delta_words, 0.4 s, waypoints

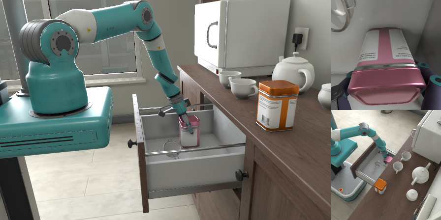R 81 433 971, 37 93 5, -14 0 99, 69, tips 0 -42 122, 10 41 123, -10 41 123. Camera 514, -1 34 94, 100 3 0

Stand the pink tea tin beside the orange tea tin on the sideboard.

R up 10 close 15t500516499i500484499m500484499
